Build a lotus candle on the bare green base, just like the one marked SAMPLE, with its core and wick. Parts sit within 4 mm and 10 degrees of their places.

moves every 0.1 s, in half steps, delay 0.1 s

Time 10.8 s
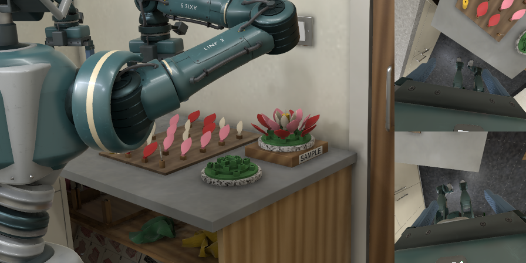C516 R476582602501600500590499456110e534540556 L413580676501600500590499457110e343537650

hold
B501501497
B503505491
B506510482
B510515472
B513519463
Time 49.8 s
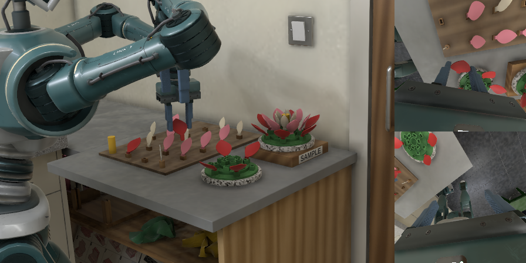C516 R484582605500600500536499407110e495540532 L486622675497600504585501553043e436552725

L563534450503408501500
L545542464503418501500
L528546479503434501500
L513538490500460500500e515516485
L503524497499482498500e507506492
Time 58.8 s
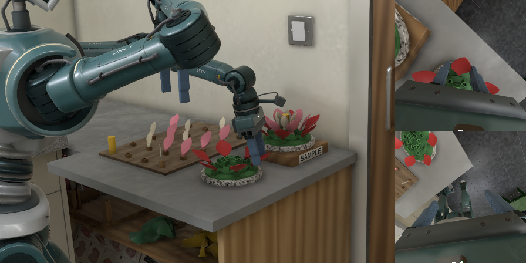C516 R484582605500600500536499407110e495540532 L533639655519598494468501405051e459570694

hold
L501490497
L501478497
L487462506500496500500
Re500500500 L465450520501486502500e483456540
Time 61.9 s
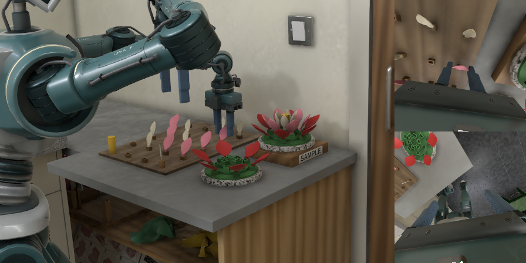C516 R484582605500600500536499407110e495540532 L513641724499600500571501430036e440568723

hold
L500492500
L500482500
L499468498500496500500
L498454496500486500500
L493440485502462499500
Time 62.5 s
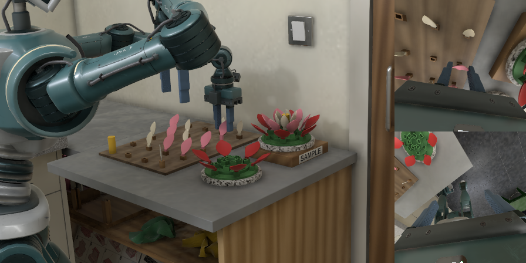C516 R484582605500600500536499407110e495540532 L513634724499600500574501433036e439565724

L488430473502434499500
L481432458502414499500
L475438445502400499500
L472446433502394499500e486454504
L470454428501394502500e492454497
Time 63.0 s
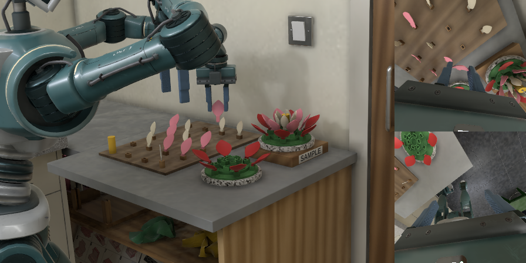C516 R484582605500600500536499407110e495540532 L507616711500600502600500508036e434553726

L472462423501394502500
L475468419503394501500
L478472416503392501500
L481476414501392502500
L487482412501394502500
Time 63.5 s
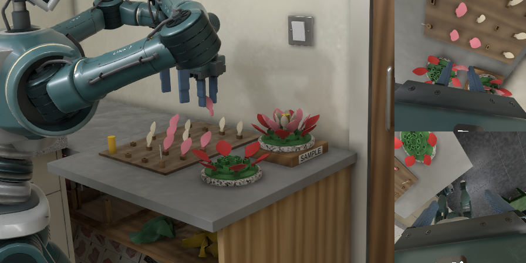C516 R484582605500600500536499407110e495540532 L501608689497600502547500588036e436544722

L493486411500394500500e523468463
L501492410502394499500e530468454
L509496408501394502500e535478447
L517504411501392502500e540484438
L526508416500392500500e538486437
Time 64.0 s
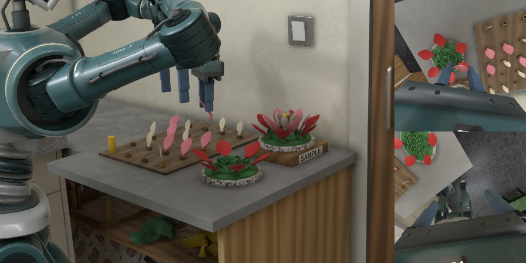C516 R484582605500600500536499407110e495539532 L501606666496600499460500592036e443538712

L538516428500394500500
L550526445500394500500
L562540463499394498500
L567552479499394498500
L558562494499394498500
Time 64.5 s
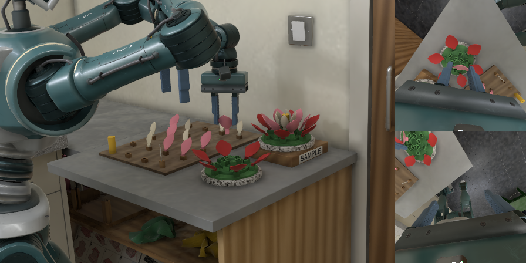C516 R484582605500600500536499407110e495539532 L514613651499600495401499515036e453539695

L548566500501396497500
L532560503501408497500
L517550503499428498500
L506536504499456498500
L502522504500480500500
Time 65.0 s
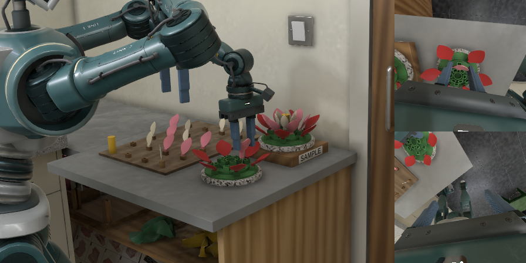C516 R484582605500600500536499407110e495539532 L523629650504600495421500438036e459547686

L500510500500492500500
hold
hold
hold
L498504501
L497508499
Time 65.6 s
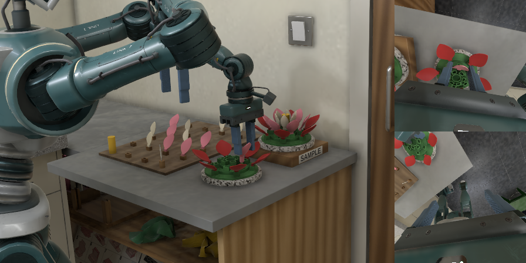C516 R484582605500600500536499407110e495539532 L524631650504600496425500434036e459549685

L497514499
L500516500499502498500
L500516500
L500514500500500500500
L500508500
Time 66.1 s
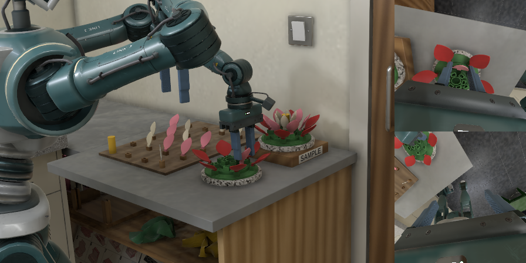C516 R484582605500600500536499407110e495539532 L523635650505600495425500434036e460551686

hold
hold
L500500500500500500510
L500500500500500500507
hold
hold
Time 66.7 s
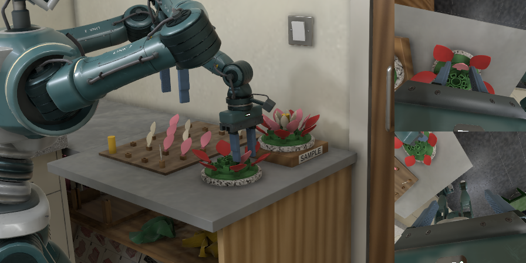C516 R484582605500600500536499407110e495539532 L523635650504600495425500434043e460551685

L500496500
L500488500
L497480503500504500500
L496472511500512500500
L490470526500532500500
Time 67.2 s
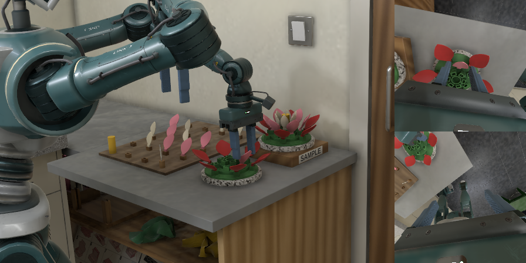C516 R484582605500600500536500407110e495539532 L523632651504600495423500436043e459548687

L479476547500560500500
L468482565501582502500
L463486580501596502500
L460492586500604500500
L459496589500604500500e460498568
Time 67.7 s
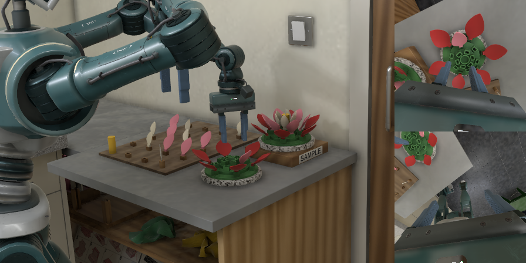C516 R484582605500600500536500407110e495539532 L516626667501600494400501499043e451546705

L459498590502604499500
L459498590502606499500
L459500589503606501508
L461500590500604500500
L461500590500604500500
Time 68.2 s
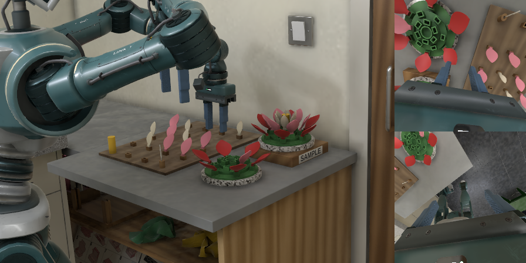C516 R484582605500600500536500407110e495540532 L504626692497600498445500583050e438548722

L459502590500604500500
L461500590499604498500e445506544
L461500590499606498500e445506540
L463500589499606498500e442508537
L461500590500604500500
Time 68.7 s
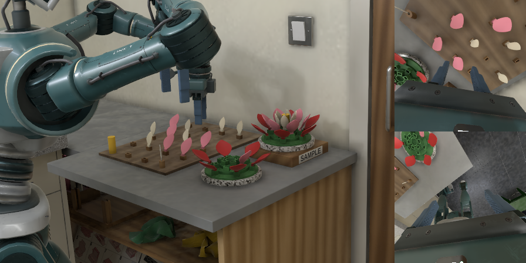C516 R484582605500600500536500407110e495540532 L494626717498600501539500592051e423551734

L461500590500604500500
L462500587499606498500
L462502587497606499500
L461502590498604501500
L462506587498604501500e462510513
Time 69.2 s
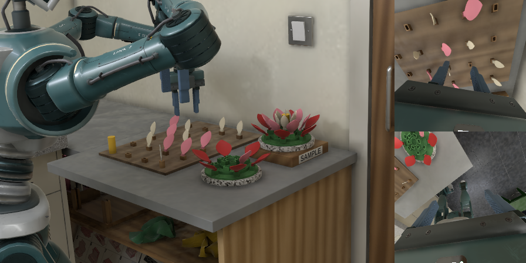C516 R484582605500600500536500407110e495540532 L483626741500600501598500518051e408555741

L463508584498606501500e469510509
L466510576500598500500e477512508
L473514562500584500500
L482516543500560500500
L489516525500532500500
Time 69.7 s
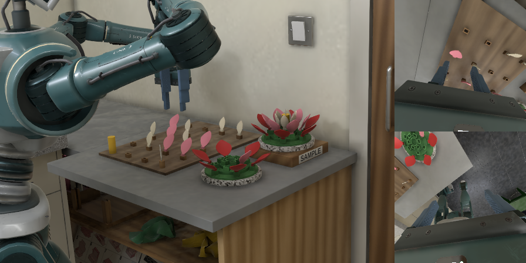C516 R484582605500600500536500407110e495539532 L475629760501600500581500441051e403558743

L496510511500512500500
L499506503
hold
L500500500
hold
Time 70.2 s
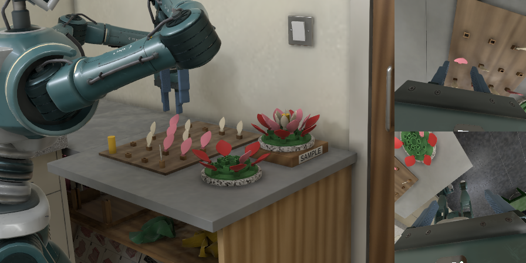C516 R484582605500600500536499407110e495540532 L473631764500600500571500429051e403559743

L500506500
L501520497
L501532497
L502538499501500502500
L500534500
L500524500
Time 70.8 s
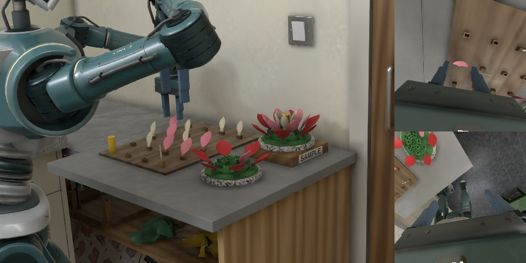C516 R484582605500600500536499407110e495539532 L473637763500600500571500430051e404562743

L500512500499500498481
hold
L500500500500500500500
hold
hold
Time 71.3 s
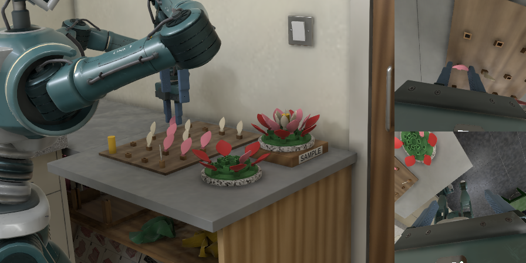C516 R484582605500600500536499407110e495539532 L473640763500600500571500430036e405563743

hold
L500494500
L500480500
L502458495500492500500
L506434484500480500500
L512428459502456499500e493464499
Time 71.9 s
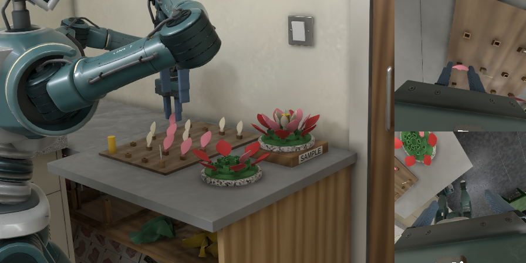C516 R484582605500600500536499407110e495539532 L474634763500600500574500433036e403560743

L521442429503428501500
L531464407503410501500
L535484397502404499500
L535496392502404499500
L533500393500404500500e548478481
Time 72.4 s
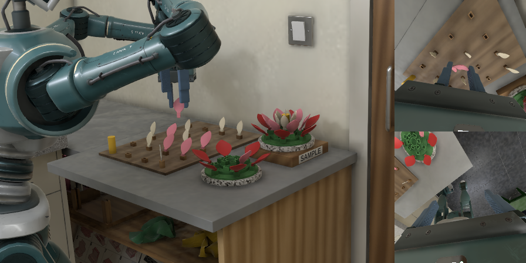C516 R484582605500600500536499407110e495540532 L481623740500600503600500500036e409553740

L535500392500402500500
L536500390502400499500
L535502388503398501500
L536500385503396501500
L537500383500394500500e572482450
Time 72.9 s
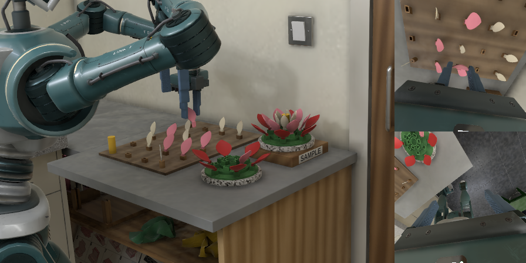C516 R484582605500600500536499407110e495540532 L491623710497600503559500580036e426548731

L538500380500394500500e572482441
L538500380501394502500e570486436
L538500380501394502500e567490430
L539500382500394500500e563490426
L539502382500392500500e560492418
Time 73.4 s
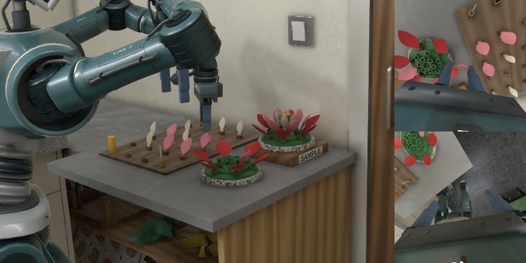C516 R484582605500600500536499407110e495539532 L501623677495600499465500594036e445544713

L538506384500396500500
L535518397500408500500
L528530415500426500500
L516532449499454498500
L508528479499478498500
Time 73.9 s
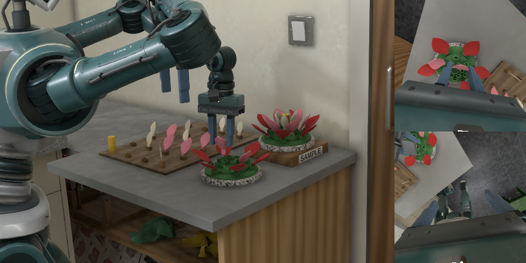C516 R484582605500600500536499407110e495540532 L510628649497600495407499537036e456546694

L503516497
hold
L500500500
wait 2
L499504498497500499500
L497508499497500497500
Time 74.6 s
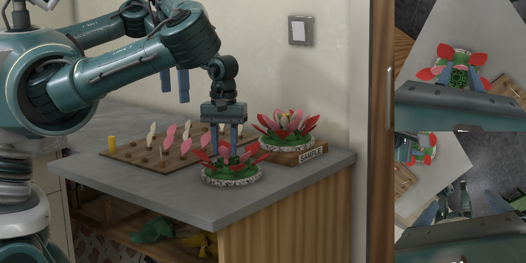C516 R484582605500600500536499407110e495540532 L511631648498600494405500532036e457548694

L498512501
L500514500
L500516500
L500514500
L500508500
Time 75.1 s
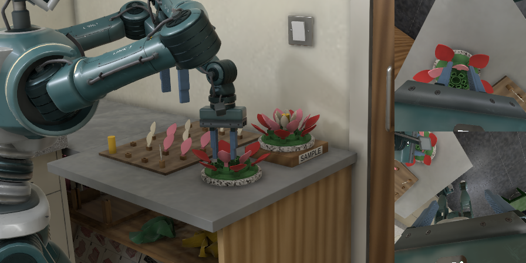C516 R484582605500600500536500407110e495540532 L510634648499600493405502532036e457550694

hold
hold
L500500500500500500510
L500500500500500500507
hold
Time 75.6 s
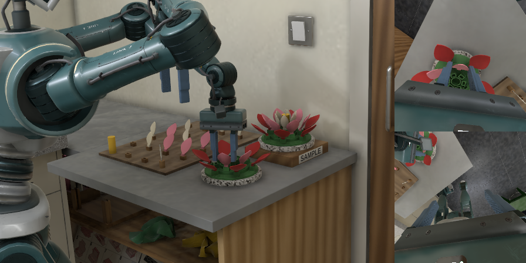C516 R484582605500600500536499407110e495540532 L510635648499600493405502532042e457550694

hold
L500498500
L500488500
L500472500500502500500
L501446502500514500500
